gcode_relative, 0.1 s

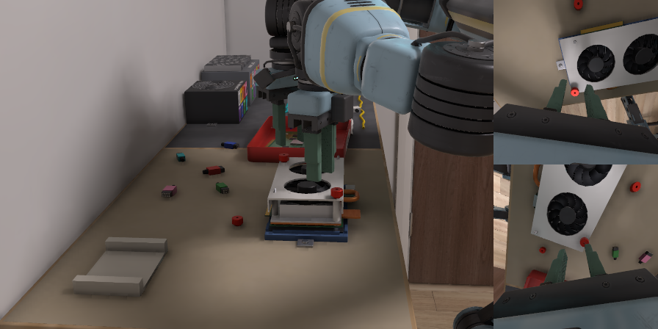R 502 -17 107, 0 0 -100, 88 48 0, 33. L 465 166 108, 0 0 -100, -51 -86 0, 33. Base. Camera 537 1070 409, 4 -95 -31, -100 -3 -4

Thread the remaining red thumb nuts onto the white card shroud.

T1 G91 G1 X-13.5 Y-11.7 Z0.0 A0.0 B-0.1 C9.1 S33.1
T2 G91 G1 X20.4 Y-7.3 Z0.5 A-0.1 B0.1 C10.0 S33.3
